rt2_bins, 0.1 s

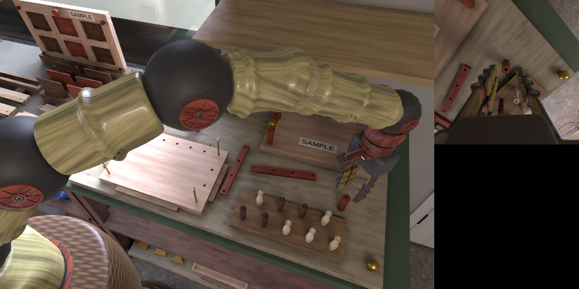R 342 -707 932, 0 0 -100, -86 -50 0, 38. Camera -93 -439 1623, 62 11 -77, 11 -99 -5

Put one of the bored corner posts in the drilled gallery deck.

0 128 129 122 128 128 128 182
